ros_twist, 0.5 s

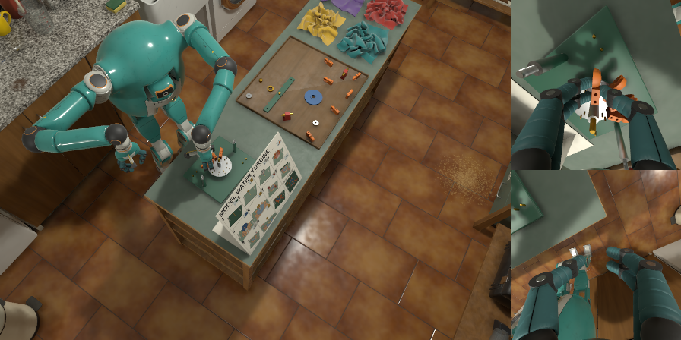R 387 -312 175, 1 0 -100, -18 -98 -1, 30, tips 0 -24 146, 12 23 147, -12 23 147. L 537 -76 82, 3 -2 -100, -90 44 -4, 7, tips 0 13 145, 12 -11 147, -12 -12 146. Base. Camera 1165 -418 1520, -29 30 -91, 68 74 2

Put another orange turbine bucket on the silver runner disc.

right_twist: {linear: {x: 0.000, y: 0.000, z: 0.000}, angular: {x: 0.00, y: 0.00, z: 0.00}}
right_gripper: {position: 0.030}
right_thumb: {thumb_x: 0.000, thumb_y: 0.000, thumb_z: 0.000}
right_index: {index_x: 0.000, index_y: 0.000, index_z: 0.000}
right_middle: {middle_x: 0.000, middle_y: 0.000, middle_z: 0.000}
left_twist: {linear: {x: 0.002, y: 0.002, z: -0.033}, angular: {x: 0.00, y: 0.00, z: -0.02}}
left_gripper: {position: 0.000}
left_thumb: {thumb_x: 0.000, thumb_y: 0.000, thumb_z: 0.000}
left_index: {index_x: 0.000, index_y: 0.002, index_z: -0.003}
left_middle: {middle_x: 0.000, middle_y: 0.000, middle_z: 0.000}
cmd_vel: {linear: {x: 0.000, y: 0.000}, angular: {z: 0.000}}
